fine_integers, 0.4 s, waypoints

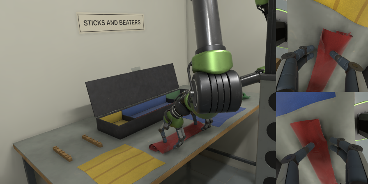R 292 -121 834, 17 0 -99, -97 17 -17, 40, tips 0 -29 145, 12 28 146, -12 28 146. L 293 121 833, 17 0 -99, 97 18 17, 40, tips 0 29 145, 12 -28 146, -12 -28 147. Base. Camera -289 822 1295, 72 -65 -24, -68 -73 -8
29200,-12095,83411,-19323,23030,-1691,4013,0,-2907,14524,1152,2838,14630,-1151,2796,14645,29251,12092,83300,19286,23052,1664,4044,0,2927,14539,1152,-2814,14637,-1151,-2839,14672,0,0,0

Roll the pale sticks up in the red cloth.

29479,-11981,84961,-19748,22908,-1484,3998,0,-2898,14529,1152,2825,14637,-1151,2784,14652,29378,12115,84778,19662,22946,1587,4003,0,2899,14534,1151,-2826,14630,-1152,-2802,14666,-8,2,-1
